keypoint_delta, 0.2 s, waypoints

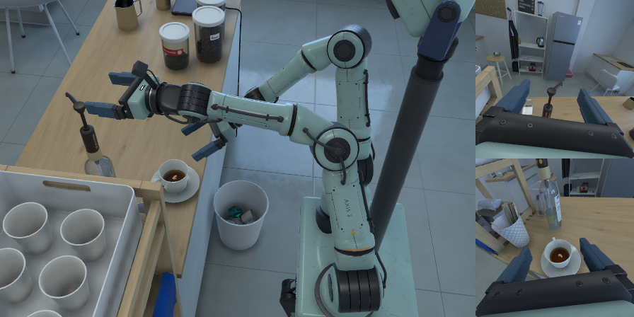R -104 991 899, -83 47 -31, -36 0 93, 94. L -276 698 778, -93 20 32, 33 0 94, 94. Camera 1166, 2 76 65, 100 -3 0

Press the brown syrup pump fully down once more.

done
